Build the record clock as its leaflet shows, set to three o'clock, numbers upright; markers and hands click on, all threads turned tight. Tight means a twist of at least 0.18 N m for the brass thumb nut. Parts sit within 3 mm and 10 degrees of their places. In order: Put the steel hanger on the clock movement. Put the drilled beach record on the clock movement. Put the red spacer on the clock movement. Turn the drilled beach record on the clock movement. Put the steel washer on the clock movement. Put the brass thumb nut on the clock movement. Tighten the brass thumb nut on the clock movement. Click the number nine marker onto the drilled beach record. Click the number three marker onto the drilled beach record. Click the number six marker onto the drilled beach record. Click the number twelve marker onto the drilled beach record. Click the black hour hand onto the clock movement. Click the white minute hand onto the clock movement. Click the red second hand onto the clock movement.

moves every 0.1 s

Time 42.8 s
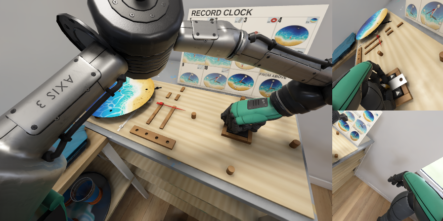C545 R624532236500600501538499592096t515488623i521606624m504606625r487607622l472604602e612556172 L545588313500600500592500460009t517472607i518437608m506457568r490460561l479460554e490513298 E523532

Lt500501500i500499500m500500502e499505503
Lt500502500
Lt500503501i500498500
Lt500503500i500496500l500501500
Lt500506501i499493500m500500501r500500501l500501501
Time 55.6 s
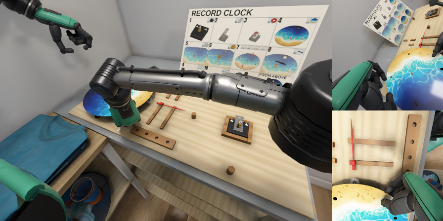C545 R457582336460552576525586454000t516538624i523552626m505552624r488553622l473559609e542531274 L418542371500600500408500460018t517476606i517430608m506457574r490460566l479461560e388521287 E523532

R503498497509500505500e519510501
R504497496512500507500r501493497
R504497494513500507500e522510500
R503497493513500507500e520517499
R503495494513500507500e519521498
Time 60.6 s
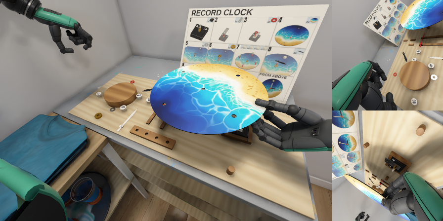C545 R546558304426476562486597522000t515539624i521551626m504551624r488549621l473559609e620521194 L418542371500600500408500460018t517476606i517430608m506457574r490460566l479461560e388521287 E523532

R539499486501497500500e499535463
R546500483501497500500e495537463
R549500480500497501500e493534465
R548500477500498501500e490526468
R545499474501500500500e488518469
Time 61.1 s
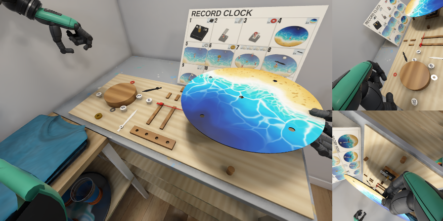C545 R571559294422476558485597521000t515539624i521551626m504551624r488549621l473559609e616539175 L418542371500600500408500460018t517476606i517430608m506457574r490460566l479461560e388522287 E523532

R543499472501502500500e487511471
R542500470500503501500
R541499469500504501500
R540498467501505500500
R539499465501506500500
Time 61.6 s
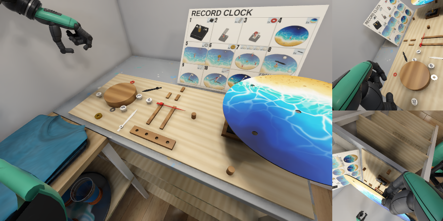C545 R591559279425476562487597521000t515539624i521551626m504551624r488549621l473559609e607545159 L418542371500600500408500460018t517476606i517430608m506457574r490460566l479461560e388521287 E523532

R539499465501506501500e481511478
R538499466501506501500e483511483
R538499467501506501500e485509486
R535499469501505500500e487506488
R530499473501504500500e492504493
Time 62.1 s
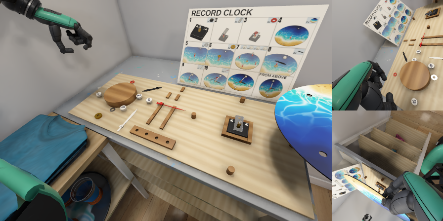C545 R614559259433476570489597523000t515539624i521551626m504551624r488549621l473559609e598550150 L418542371500600500408500460018t517476606i517430608m506457574r490460566l479461560e388521287 E523532

R525498478500504501500e494503495
R519499484500503501500
R512499490501502500500
R506499495
hold
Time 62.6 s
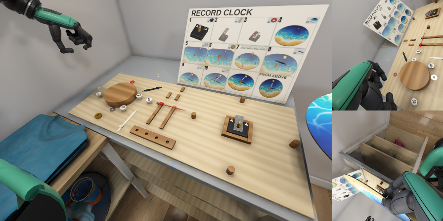C545 R623558252437476573491597524000t515539624i521551626m504551624r488549621l473559609e596551148 L418542371500600501408500460018t517476606i517430608m506457574r490460566l479461560e388521287 E523532

hold
L504506504499491500500
L510513508499480500500
L517522513500468500500
L522528517501459500500
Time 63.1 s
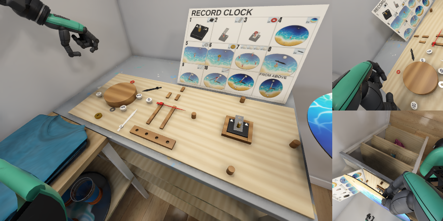C545 R623558252436476573491597524000t515539624i521551626m504551624r488549621l473559609e596551148 L423548374499600499423499436018t517476606i517430608m506457574r490460566l479461560e386524285 E523532

L525531519501455500500
L526531519501454499500
L527532519501453499500
L526532519501453500500
L525532518501457500500
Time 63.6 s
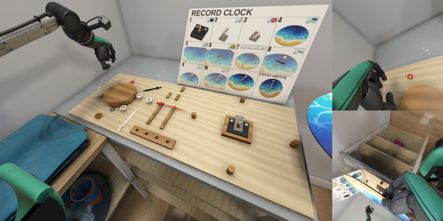C545 R623558252436476573491597524000t515539624i521551626m504551624r488549621l473559609e596551148 L436565385500600499499499400018t517476606i517430608m506457574r490460566l479461560e390524290 E523532

L522533516501462501500
L517531513501469501500
L512526509501478500500
L508521506501484500500e520497515
L506518504500488500500
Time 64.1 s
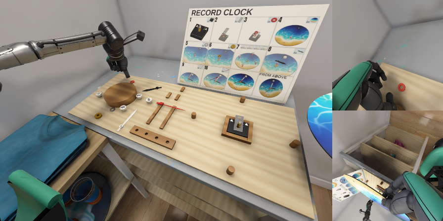C545 R623558252437476573491597524000t515539624i521551626m504551624r488549621l473559609e596551148 L444579391500600500547500412018t517476606i517430608m506457574r490460566l479461560e404521302 E523532

L504512503500493500500
L502506501
hold
hold
hold
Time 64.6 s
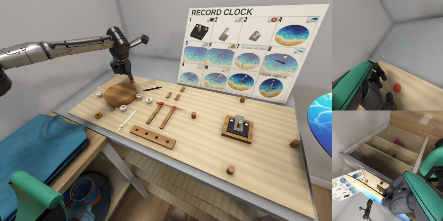C545 R623558252436476573491597524000t515539624i521551626m504551624r488549621l473559609e596551148 L446583392500600500555500416018t517476606i517430608m506457574r490460566l479461560e407521304 E523532

L500501500
L501507502
L503513504
L503515503
L502513502
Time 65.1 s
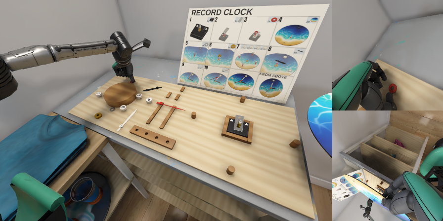C545 R623558252436476573491597524000t515539624i521551626m504551624r488549621l473559609e596551148 L447588393500600500555500416018t517476606i517430608m506457574r490460566l479461560e409523305 E523532

L501511501
L500509500
L500506500
hold
hold
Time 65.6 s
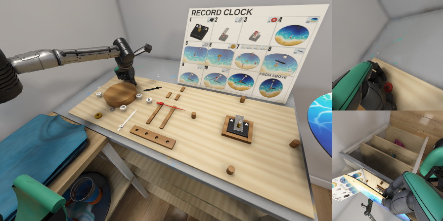C545 R623558252436476573491597524000t515539624i521551626m504551624r488549621l473559609e596551148 L447592393500600500555500416018t517476606i517430607m506457574r490460566l479461560e410524306 E523532

R500500500500500501500
Lt500498500i500502500
Lt501495500i501504500
hold
Li500504500
Li500504501
Lt500499500i500504501
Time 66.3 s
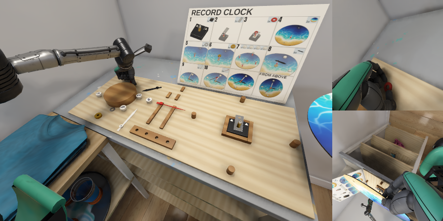C545 R623558251437476573490597523000t515539624i521551626m504551624r488549621l473559609e596551148 L447592393500600500555500416010t518471606i517434607m506457574r490460566l479461560e410524306 E523532

Lt500498500i501504500
Lt500497500i501505500
Lt500497500i501505500
Lt500500499i500502499
Lt500498498i500503498m500500497r500500497l500500497
Rt503534482m500499500 Ll501500497
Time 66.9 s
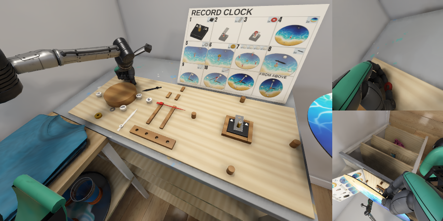C545 R623558251437476573490597523000t515539624i521551626m504551624r488549621l473559609e596551148 L447592393500600500555500416008t517470606i518437607m506457573r490460565l479461559e410524306 E523532

Lt501496499i501504499m500500497r500500497
Lm500500497r500500497l501499498
Lm500500497l500500498
Li500504499m500500497r500500497l500500498
Lm500500497l500500498
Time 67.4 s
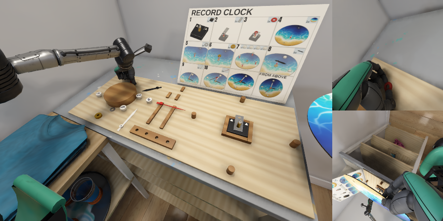C545 R623558251437476573490597523000t515539624i521551626m504551624r488549621l473559609e596551148 L447592393500600500555500416008t518470606i518437607m506457568r490460560l479460555e410524306 E523532

L499499500
L499490500m500499498r500499498l500499498
L500479500
L500469500e499487497
L502466498t500496498m500500499r499498499
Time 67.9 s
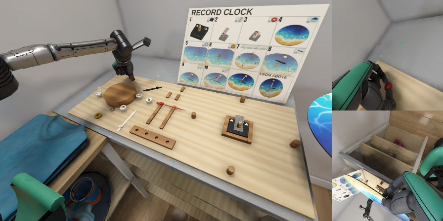C545 R623558252437476573490597523000t515539624i521551626m504551624r488549621l473559609e596551148 L447584393500600500555500416008t518470606i518437608m506456565r491459558l479459552e409522305 E523532

L512467490
L522474481
L532484474
L540495468i501505498
L543499465e512492504
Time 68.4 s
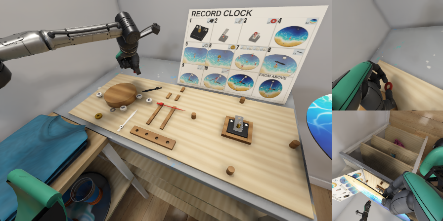C545 R623559252437476573490597523000t515539624i521551626m504551624r488549621l473559609e596551148 L460573382500600501555500416008t517470606i518437608m506456564r490458557l478459552e410518305 E523532

L543500465e516490506
L543501465l500499500e518492507
L543500465499500500500e521493508
L542501464e524493508
L543500464e528492508
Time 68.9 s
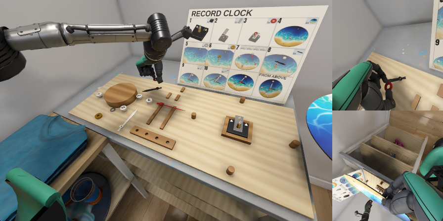C545 R623558252437476573490597523000t515539624i521551626m504551624r488549621l473559609e596551148 L484573363500600501555501416008t517470606i518437608m506456564r490457557l478458552e420513308 E523532

L543500465
L542499465
L542500465
L542500465e536494504
L542500465e540494502
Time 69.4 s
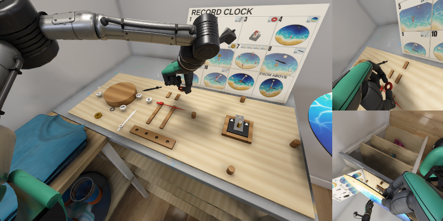C545 R623558251437476573490597523000t515539624i521551626m504552624r488549621l473559609e596551148 L507573344500600501555501416008t517470606i518437608m506456564r490457557l478458552e438510312 E523532

L542499465499500500500e540495500
L542499465
L542500465e544494493
L542501465e545490488
L541500467e543495487
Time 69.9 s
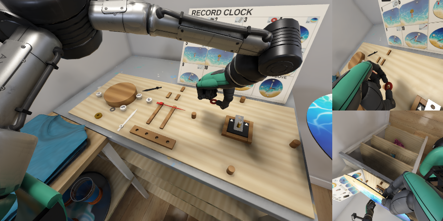C545 R623559251437476574490597523000t515539624i521551626m504552624r488549621l473559609e596551148 L530573325499600500555500416008t517470606i518437608m506456564r490457557l478458552e462506309 E523532

L535503471e537500488
L528508476e531507491
L520511483e521508494
Ri498481491m501497499r500498499 L512513489
L505508495t501497499i501504499
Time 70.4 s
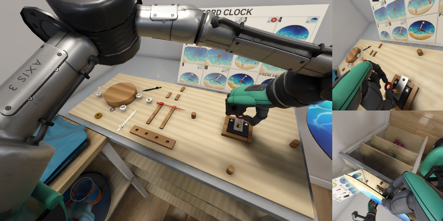C545 R623558251437476573490597523000t515539624i521551626m504551624r488549621l473559609e596551148 L544577313499600500555501416008t517470606i518437608m506456564r490457557l478458552e478509304 E523532

Lt500498499i500503499m500500501r500500501l501501501
Ri497483492m500498499 Lm500500502r500501502
Lm500500503r500501502l501501502
L500500500r500501502
L501504500
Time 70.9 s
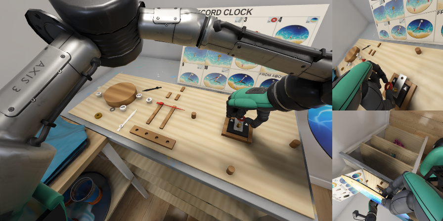C545 R623558251437476573490597523000t515539624i523551626m505552624r488550621l473559609e596551148 L544578313499600500555500416008t517470607i518437608m506456567r490459560l479460554e478510304 E523532

L501508499
L501510499
L500510499
L500507500
L500502501
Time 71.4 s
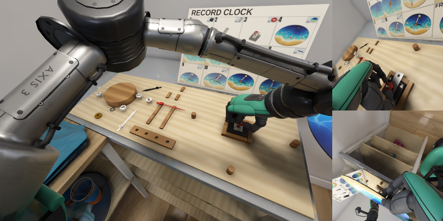C545 R623558251437476573490597523000t515539624i523551626m504552624r488550621l473559609e596551148 L545583312499600500555500416008t517470607i518437608m506456567r490459560l479460554e479512304 E523532

L499500501
hold
L498500499
L499500498
hold
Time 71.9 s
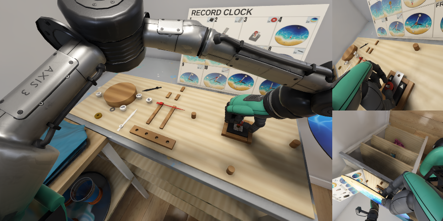C545 R623558251437476573490597523000t515539624i523551626m504552624r488550621l473559609e596551148 L545583313499600500555500416008t517469606i518438608m506456567r490459560l479460554e479512304 E523532

L501500499
L502500500
L501500501
L499500502
L498500501
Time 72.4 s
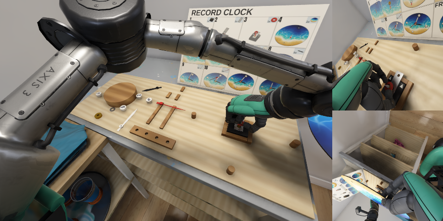C545 R623558251437476573490597523000t515539624i523551626m504552624r488550621l473559609e596551148 L545583313499600500555500416008t517469606i518438608m506456567r490459560l479460554e479512304 E523532

L498500500
L499501499
hold
L501500499
L501500499
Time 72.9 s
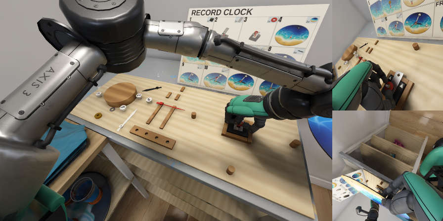C545 R623558251437476573490597523000t515539624i523551626m504552624r488550621l473559609e596551148 L545584313499600500555500416008t517469606i518438608m506456567r490459560l479460554e479513304 E523532

L500501500
Rt504534482m500497499r501496498
hold
hold
L501498501
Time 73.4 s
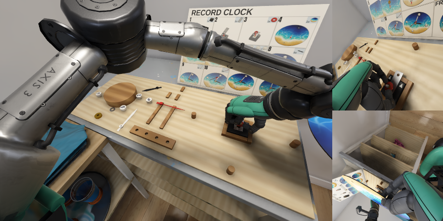C545 R623558251437476573490597523000t516539624i523551626m504552624r488549621l473559609e596551148 L545584313499600500555500416008t517469606i518438608m506456567r490459560l479460554e479513304 E523532

hold
L499498501
L498499501
L498500499
L499500498
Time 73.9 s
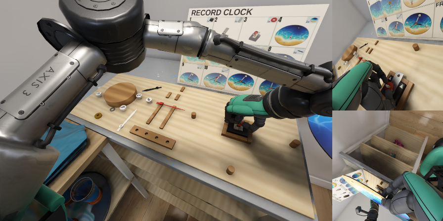C545 R623558251437476573490597523000t516539624i523551626m504552624r488549621l473559609e596551148 L545584313500600500555500416008t517469606i518438608m506456567r490459560l479460554e479513305 E523532

L500500498
L502500498
L502500500
L501500502
L499500502
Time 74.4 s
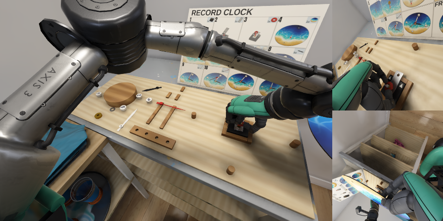C545 R623558251437476573490597523000t516539624i523551626m504552624r488549621l473559609e596551148 L545584313499600500555500416008t517469606i518437608m506456567r490459560l479460554e479513304 E523532

L498500501
L498500500
L498500499
L500500498
L502500498
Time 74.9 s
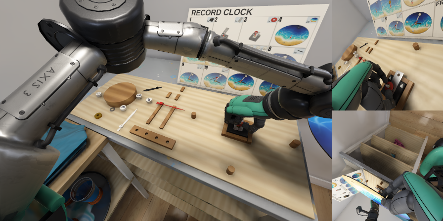C545 R623558251437476573490597523000t516539624i523551626m504552624r488549621l473559609e596551148 L545584312500600500555500416008t517469606i518438608m506456567r490459560l479460554e479513305 E523532

L501500500
hold
hold
hold
L500499501
L501498501
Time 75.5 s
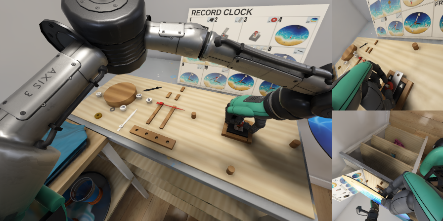C545 R623558251437476573490597523000t516539624i523551626m504552624r488549621l473559609e596551148 L545584313499600500555500416008t517469606i518438608m506456567r490459560l479460554e479513305 E523532

L500498501
L498499501
L498500500t501498500m500500501
L498500498
Ri497482491 L500500498e502497498
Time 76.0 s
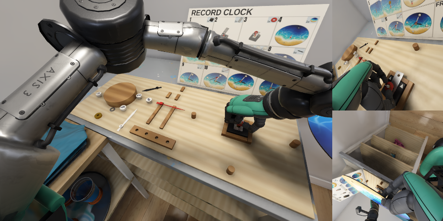C545 R623558251437476573490597523000t516539624i523551626m504552624r488549621l473559609e596551148 L544584313499600500555500416008t518470607i518438608m506456568r490459560l479460554e479513305 E523532

L502500499
L502499500
L501499502
L499500502t501497499i501503499
L498500501
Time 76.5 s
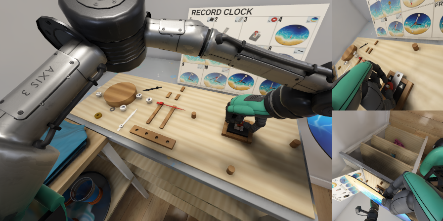C545 R623558251437476573490597523000t515539624i520551625m504552624r488549620l473559609e596551148 L545584313499600500555500416008t518470607i518438608m506456568r490459560l479460554e479512304 E523532

L498500499
L499500498
L501500498
hold
Ri500480491r500498499 L501500500
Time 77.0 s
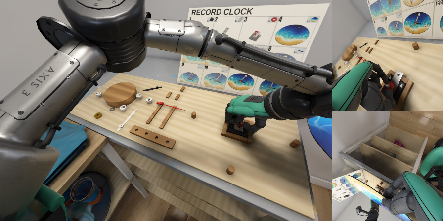C545 R623558251437476573490597523000t515539624i520551625m504552624r488549620l473559609e596551148 L545584312499600500555500416008t518470607i518438608m506456568r490459560l479460554e479512304 E523532

L500500501
hold
hold
L499502500
L499505500
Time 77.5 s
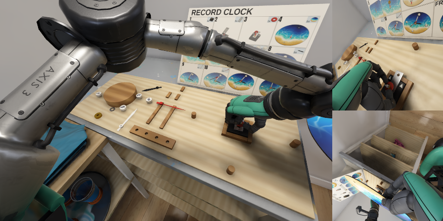C545 R623558251437476573490597523000t515539624i520551626m504552624r488549620l473559609e596551148 L545584313499600500555500416008t518470607i518438608m506456568r490459560l479460554e479512304 E523532

L499507500
L499506500
hold
hold
Rm500497499r500499500
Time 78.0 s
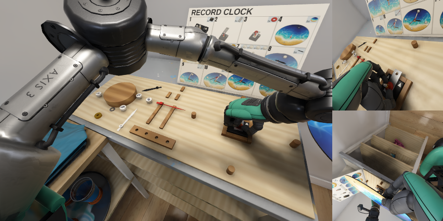C545 R623558251437476573490597523000t515539624i520551626m504552624r488549620l473559609e596551148 L545587313500600500555500416008t518470607i518438608m506456568r490459560l479460554e479514305 E523532

hold
Lt500498498i500502499
Lt500499500i500501500
Lt500501500i500499500
Lt500502500i500498500
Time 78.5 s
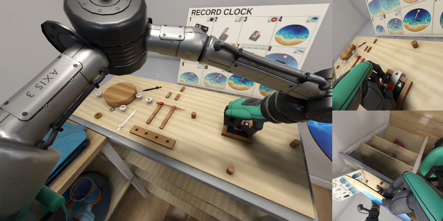C545 R623558251437476573490597523000t515539624i520551626m504552625r487550621l473559609e596551148 L544587313499600500555500416008t518470607i518438608m506456568r490459560l479460554e479514305 E523532

Lt500503500i500497500
L500500499t499507501i499493500m500500503r500500502l500500502
Lt499506500i499493500m500501504r500501504
Lm500501504r500501504
Lt499501499m500500503r500501503l500500502
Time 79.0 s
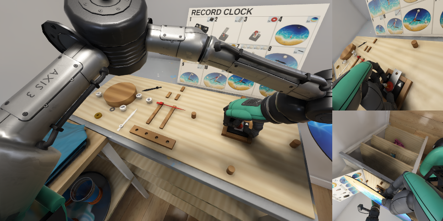C545 R623558251437476573490597523000t515539624i520551626m504552625r487550621l473559609e596551148 L545587312499600500555500416018t517477607i517430608m506457572r490460563l478460556e479514305 E523532

Lr500500502
Ll500500502
Lr500500501
hold
Ll501501501
hold
L500498500
L500489500
L499478500
